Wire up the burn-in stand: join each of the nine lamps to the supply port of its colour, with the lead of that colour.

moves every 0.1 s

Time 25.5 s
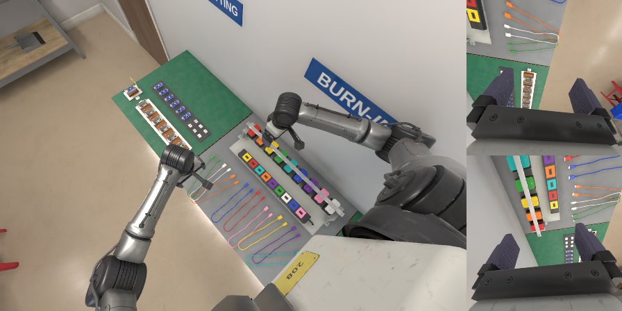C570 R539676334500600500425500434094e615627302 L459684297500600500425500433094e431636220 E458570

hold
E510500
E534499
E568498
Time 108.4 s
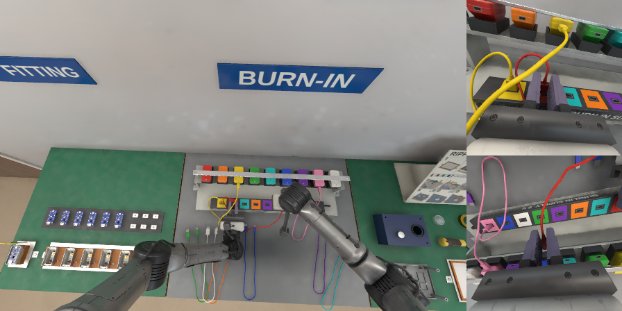C568 R546700275500600500400500504011e600650215 L499720281505505600600500495015e441657230 E500569

L499507500
hold
L500507500
hold
L499505500
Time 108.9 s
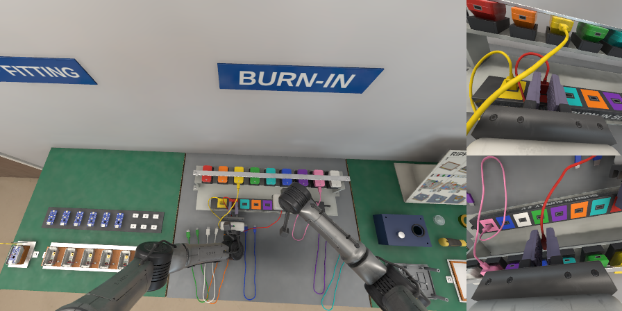C568 R545701275500600500400500504011e601650215 L499720281505504600600500495015e442657230 E500569

L499502500
L499500500
L500499500
hold
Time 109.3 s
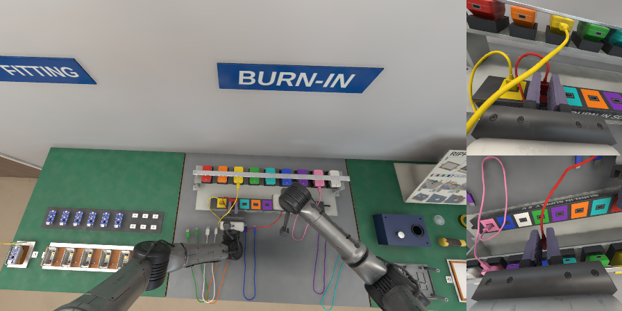C568 R546700275500600500400500504011e600650215 L499720282505506600600500495015e440657230 E500569

hold
L500499499501500500511
L500500499
hold
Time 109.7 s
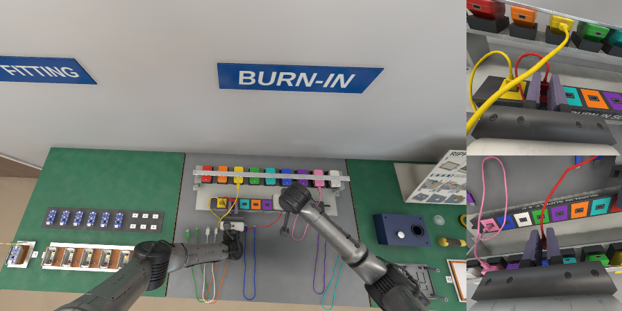C568 R546700275500600500400500504011e600650215 L499720281505506600600500495015e441657230 E500569

hold
hold
hold
L499500501
hold
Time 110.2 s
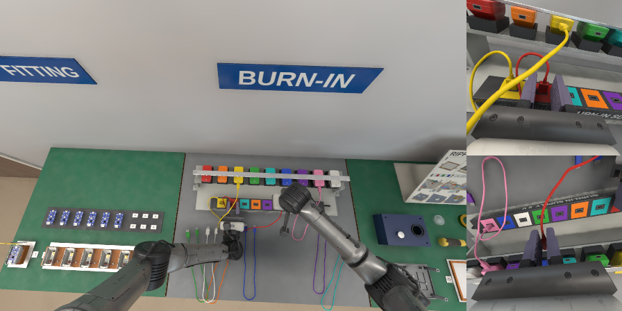C568 R546700275500600500400500504011e600650215 L499720281505506600600500495026e441657230 E500569

hold
hold
L500499490497500500500
L499497479493500500500
L498492466489500500500
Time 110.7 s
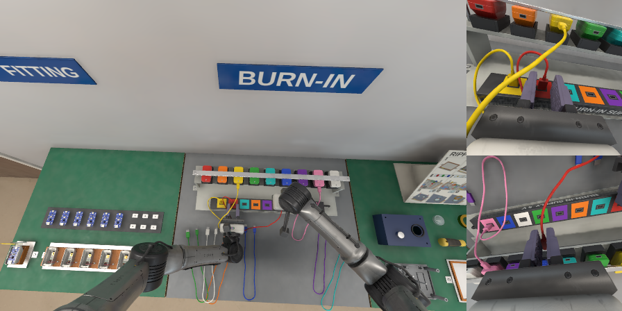C568 R546700275500600500400500504011e600650215 L499719278505510599600500495026e437658229 E500569

L498486460488500500500e470501489
L499478455486500501500e468500487
L499472453485500501500e469499485
L497467452486500500500e472498482
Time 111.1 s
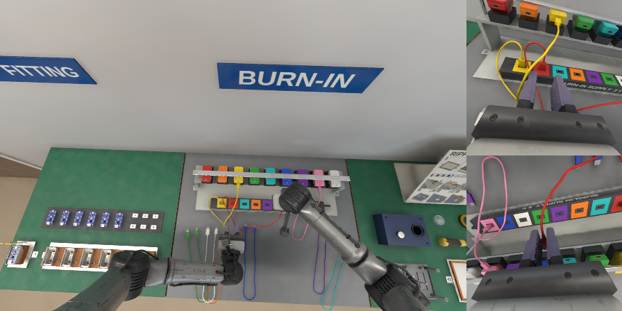C568 R546700275500600500400500504011e601650215 L498711260505530595600500495026e425658223 E500569

R497500500 L495467454487499499512e475498482
R484499501 L488472463487496494500
R468499501 L479480473487491488500
R453498503 L466490484488486481500
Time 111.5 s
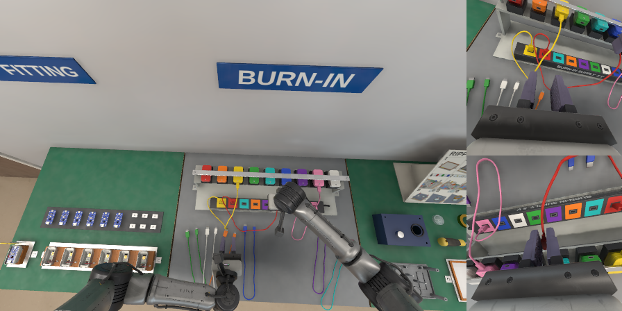C568 R540700276500600500400500504011e596652217 L493699244503547588600491501026e414656216 E500569

R446497503 L459498490489482477500
R443497503 L456501495489480475500
R443497503 L456501495488480474500
R443497502 L456501495488480474500e457477490
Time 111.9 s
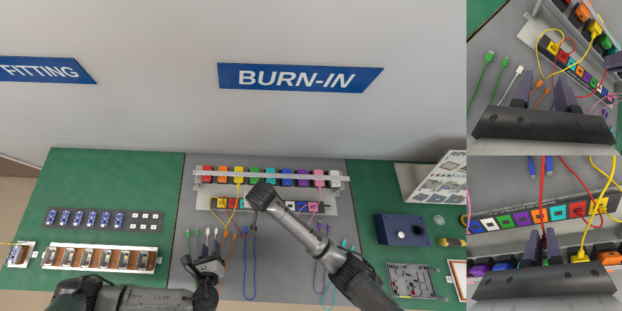C568 R517699277500600500400500504011e578657222 L476699241500561579587461531038e397650209 E500569

R442496502 L456502495488479474500e458474492
R443497503501500500500 L457502495489479475500e460473491
R443497503 L458501494489478476500e462471490
R443497502 L460501494489476478500
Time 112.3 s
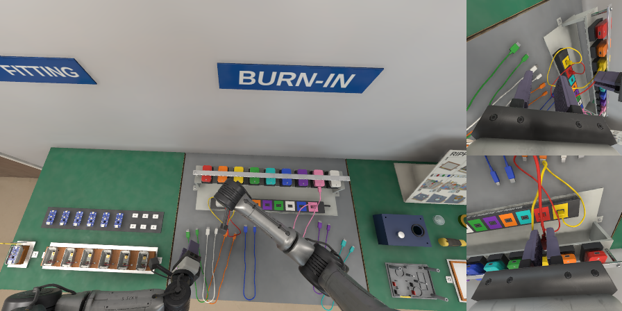C568 R493698278501600501400501504011e558658228 L458699239502573568555443560038e380639205 E500569

R444497503500500500500 L461501495489473481500
R452500506 L461501495488472483500
R460503509 L462500495488472483500
R476509517 L462501495489472483500
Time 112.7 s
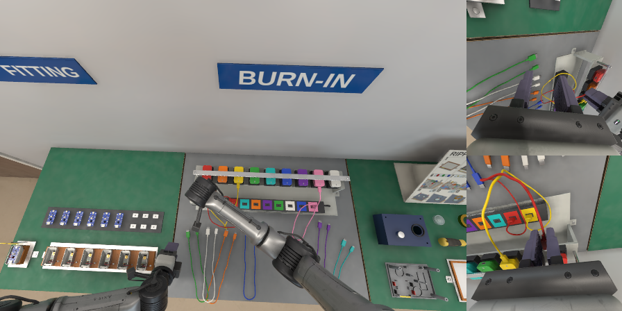C568 R473698280501600501400501504011e540655233 L442700237498584555512446583038e369628202 E500569

R490514522e488491519 L463501494489471483500
R499514522e499492522 L463501495489471483500
R501509518e503493522 L467500495489473484500
R501504510e503495514 L478500497493483490500
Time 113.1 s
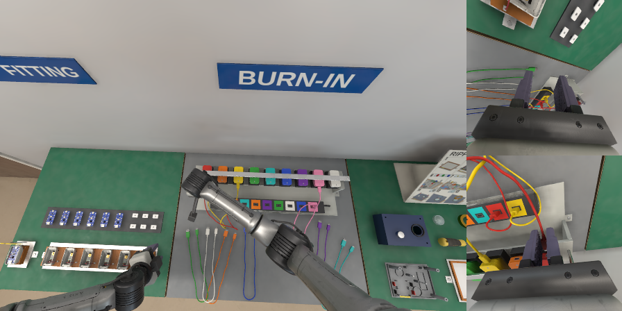C568 R470703288501600501400501504011e537651242 L427700234500591541466462586038e359615201 E500569

R501501504
hold
hold
hold
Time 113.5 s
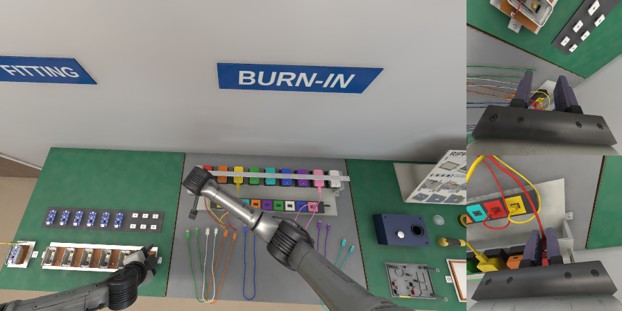C568 R471703289501600501400501504011e538651243 L425700234501592538460465585038e358613201 E500569

hold
R500500502500500499500
R500500504
R500500506
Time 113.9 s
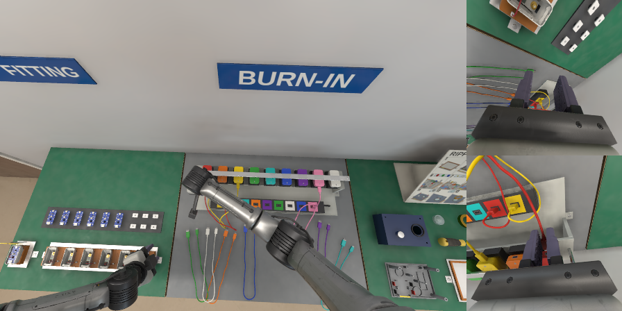C568 R471703290502600501400502504011e537650244 L425700234501592538460465585038e358613201 E500569

R500500505
R500500505
R500500506
R500500508
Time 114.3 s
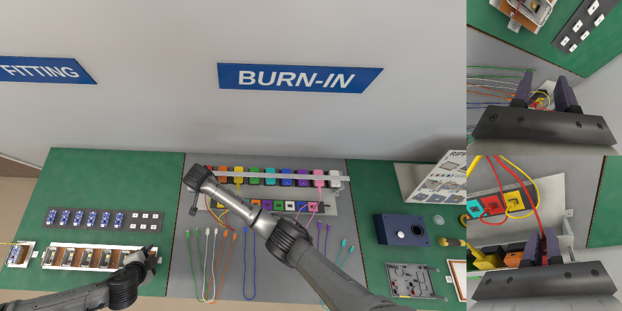C568 R471703292502600500400502504011e536650245 L425700234501592538460465585038e358613201 E500569

R500499510
R500499511
R501499513
R500500513
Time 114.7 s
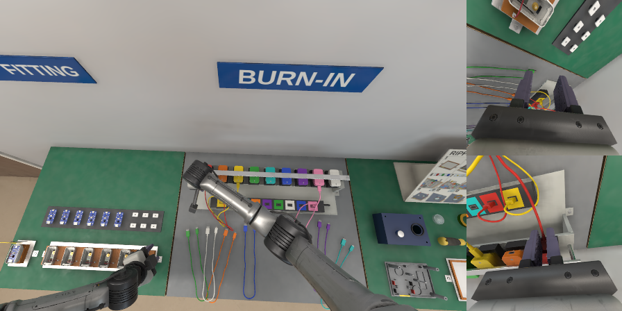C569 R471703294502600499400502504011e535648247 L425700234501592538460465585038e358613201 E500569

R500500511
hold
hold
R500500507
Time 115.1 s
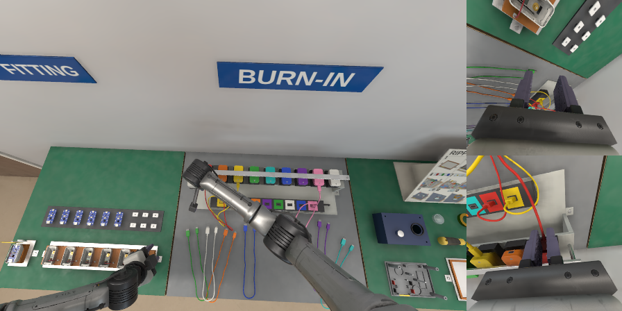C569 R471703294502600499400502504011e535648247 L425700233501592538460465585038e358613201 E500569

R500500504
R500500501
R500499499
R500499498
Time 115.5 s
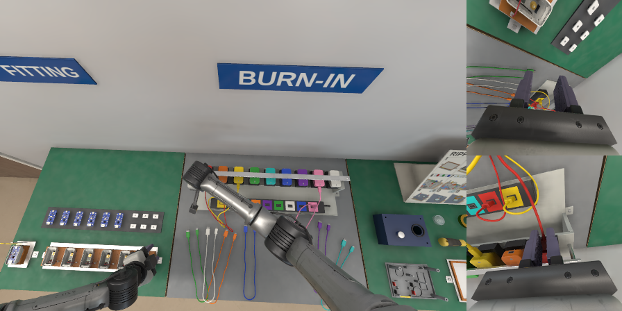C568 R471703294501600501400501504011e536649246 L425700234501592538460465585038e358613201 E500569

hold
hold
R500499499500500500511
hold
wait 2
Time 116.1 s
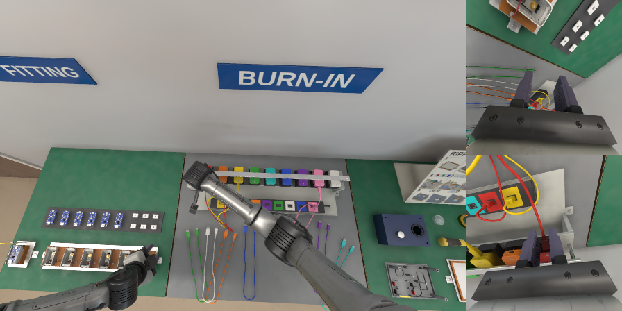C568 R471703294501600501400501504022e536649246 L425700234501592538460465585038e358613201 E500569

hold
hold
hold
R500491497 L494500499495487496500
R499482491500500499512 L489501498491475493500
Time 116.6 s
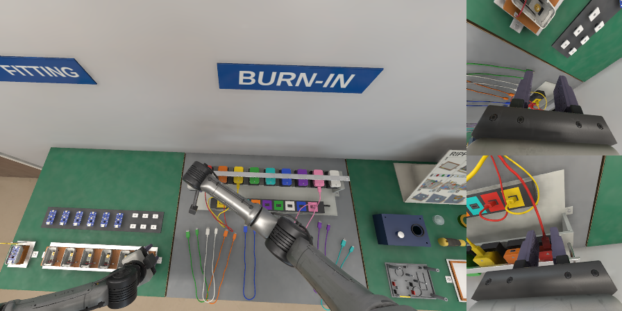C568 R471701293501600501400501504022e536649245 L424700234500594535449470581038e358612201 E500569

R499478479 L490501497489468492500
R501482465500501500500 L496501497489467493500
R506498454 L500500496489467494500e502504503
R510515450500502500500 L501500497489467495500
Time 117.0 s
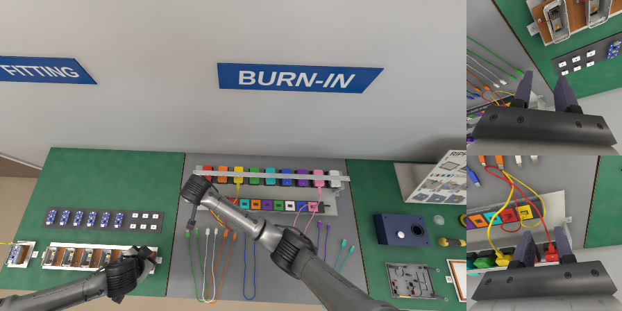C568 R472696278502600501400502505034e540653238 L422700232497598519416487552038e358612201 E500569

R513528448499503500500e522515463 L500500498489467495500
R514532448499504501500e522513463 L500500498489468494500
R514534450e521510463 L501501498490471495500
R512535453500502501500e518508465 L500500498492476496500
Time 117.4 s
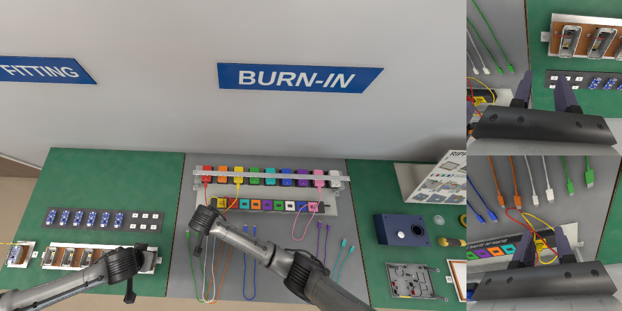C568 R477709258501600500400501510034e549659222 L422700232499600503401499512038e358613202 E500569

R509536465500502500500e512504475 L500500498496486498500
R506537478
R503534491500501500500 L500500501
R501530497
